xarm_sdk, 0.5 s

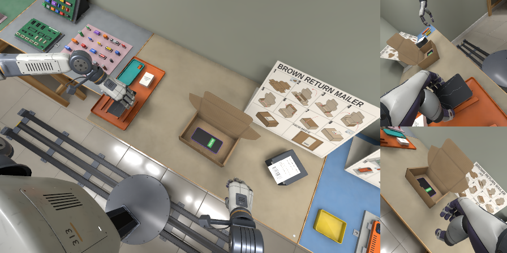R 432 -263 961, 0 0 -100, 87 49 0, 31, tips 15 24 124, 21 70 126, 4 70 126, -13 70 122, -28 73 110. L 396 320 901, 0 1 -100, -26 97 1, 61, tips 15 -8 125, 22 -84 125, 4 -84 125, -13 -85 121, -28 -81 109. Base. Camera 346 -133 1645, 23 20 -95, 69 -72 2
right.set_servo_cartesian([431.8, -262.9, 961.3, -179.9, 0.1, 119.4])
right.set_gripper_position(275)
right.move_thumb(15.1, 23.6, 124.2)
right.move_index(20.8, 69.6, 125.6)
right.move_middle(4.1, 69.7, 125.6)
right.move_ring(-12.6, 70.3, 121.8)
right.move_little(-27.7, 72.7, 109.6)
left.set_servo_cartesian([396.4, 320.3, 900.6, 179.7, 0.0, -164.9])
left.set_gripper_position(540)
left.move_thumb(15.2, -7.8, 124.7)
left.move_index(21.5, -83.6, 125.4)
left.move_middle(4.1, -83.9, 125.1)
left.move_ring(-12.7, -84.6, 121.4)
left.move_little(-27.9, -81.0, 109.4)
base.move(0.0, 0.0, 0.0)

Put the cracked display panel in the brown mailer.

right.set_servo_cartesian([431.7, -263.1, 961.2, -180.0, 0.1, 119.4])
right.set_gripper_position(276)
right.move_thumb(15.2, 23.4, 124.3)
right.move_index(20.8, 69.6, 125.8)
right.move_ring(-12.6, 70.4, 121.8)
right.move_little(-27.8, 72.8, 109.6)
left.set_servo_cartesian([428.3, 255.4, 915.4, 179.5, 0.0, -144.1])
left.set_gripper_position(406)
left.move_thumb(15.5, -21.7, 123.3)
left.move_index(21.5, -76.8, 125.3)
left.move_middle(4.2, -80.0, 124.5)
left.move_ring(-12.6, -82.0, 121.3)
left.move_little(-27.8, -81.6, 109.5)
base.move(0.0, -0.2, 0.0)
